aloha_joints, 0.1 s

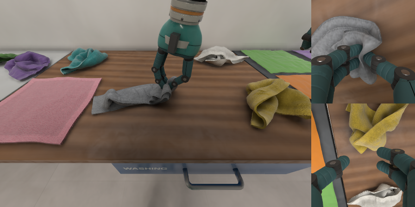R joints 79 87 -75 94 108 -75 -67, 457 -384 951, 0 18 -98, 0 98 18, 40, tips 0 -29 145, 12 28 146, -12 28 147. L joints 87 19 -76 81 -106 90 -38, 451 -36 855, 7 11 -99, -46 -88 -13, 0, tips 0 8 146, 12 -9 147, -12 -9 147. Torso joints 479. Base. Head 0 45. Camera 189 0 1035, 71 0 -71, 0 -100 0
[1.514, 0.331, -1.327, 1.411, -1.858, 1.572, -0.668, 0.00, 0.000, 0.008, 0.146, 0.012, -0.009, 0.147, -0.012, -0.009, 0.147, 1.378, 1.514, -1.309, 1.645, 1.889, -1.314, -1.175, 0.31, 0.000, -0.029, 0.145, 0.012, 0.028, 0.146, -0.012, 0.028, 0.147, 0.479, 0.000, 0.000, 0.000, 0.001, 0.785]

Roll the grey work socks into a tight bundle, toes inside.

[1.477, 0.403, -1.269, 1.454, -1.815, 1.532, -0.663, 0.00, 0.000, -0.013, 0.133, 0.012, 0.010, 0.138, -0.012, 0.009, 0.138, 1.378, 1.514, -1.310, 1.645, 1.888, -1.314, -1.175, 0.31, 0.000, -0.029, 0.145, 0.012, 0.027, 0.147, -0.012, 0.028, 0.147, 0.479, 0.000, 0.000, 0.000, 0.001, 0.785]
